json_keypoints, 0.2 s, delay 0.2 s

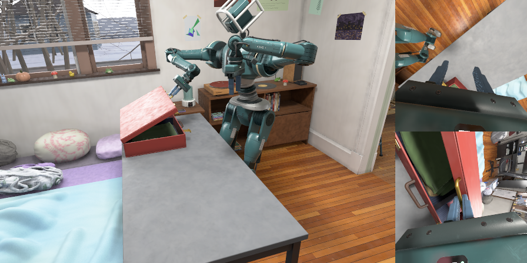R 429 -215 246, 71 -25 -66, 62 -23 75, 8. L 394 313 363, 0 0 -100, 94 34 0, 59. Base. Camera 1198 1139 666, -53 -75 -40, -80 59 -5
{"right": {"points": [344.4, -184.6, 325.5, 420.7, -211.9, 235.9, 438.0, -218.3, 256.8]}, "left": {"points": [393.6, 312.9, 483.1, 430.7, 326.7, 363.2, 356.8, 300.0, 363.0]}, "base": [0.0, 0.0, 0.000]}

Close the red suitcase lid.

{"right": {"points": [326.7, -179.3, 268.2, 397.3, -205.5, 174.0, 414.2, -211.6, 191.7]}, "left": {"points": [393.4, 312.3, 483.3, 430.6, 326.2, 363.4, 356.6, 299.5, 363.2]}}
